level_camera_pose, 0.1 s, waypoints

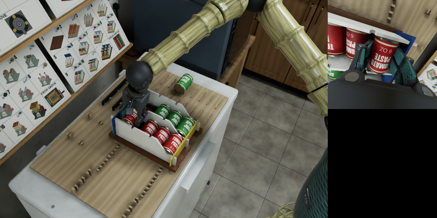R -81 906 757, -13 99 9, -85 -16 51, 53. Camera 1884, 3 75 66, 100 -4 0
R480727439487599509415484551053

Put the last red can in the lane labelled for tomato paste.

R480733439486599508415484551043
